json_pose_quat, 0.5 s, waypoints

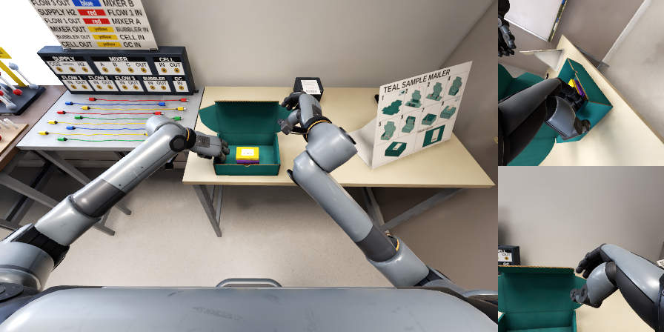R 565 -101 1113, 57 43 -70, 82 -37 44, 33, tips 17 22 123, 26 72 125, 6 72 124, -15 72 121. L 550 125 927, 37 0 -93, 1 100 0, 23, tips 17 -28 123, 25 -68 124, 6 -68 124, -14 -67 121. Base. Head 0 55. Camera 122 1 1483, 57 0 -82, 0 -100 0
{"right": {"position": [0.565, -0.101, 1.113], "rotation": [0.002, 0.730, 0.563, 0.387], "gripper": 0.033, "thumb": [0.017, 0.022, 0.123], "index": [0.026, 0.072, 0.125], "middle": [0.006, 0.072, 0.124], "ring": [-0.015, 0.072, 0.121]}, "left": {"position": [0.550, 0.125, 0.927], "rotation": [0.190, 0.005, 0.982, -0.001], "gripper": 0.023, "thumb": [0.017, -0.028, 0.123], "index": [0.025, -0.068, 0.124], "middle": [0.006, -0.068, 0.124], "ring": [-0.014, -0.067, 0.121]}, "base": [0.000, 0.000, 0.000], "head": [0.002, 0.961]}

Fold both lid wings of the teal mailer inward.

{"right": {"position": [0.555, -0.122, 1.092], "rotation": [0.030, 0.649, 0.651, 0.393], "gripper": 0.039, "thumb": [0.017, 0.018, 0.123], "index": [0.026, 0.075, 0.125], "middle": [0.006, 0.075, 0.124], "ring": [-0.015, 0.075, 0.121]}, "left": {"position": [0.538, 0.126, 0.960], "rotation": [0.195, 0.009, 0.981, -0.006], "gripper": 0.034, "thumb": [0.017, -0.021, 0.123], "index": [0.026, -0.072, 0.125], "middle": [0.006, -0.072, 0.125], "ring": [-0.015, -0.072, 0.121]}}
